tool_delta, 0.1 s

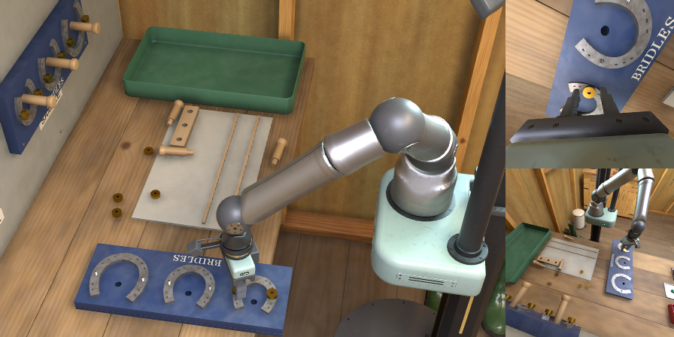R -38 1314 1014, 0 100 0, -30 0 95, 38. Base. Camera 1373, 0 69 72, 100 0 0

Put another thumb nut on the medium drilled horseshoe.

R505518480500504500500 B500500500
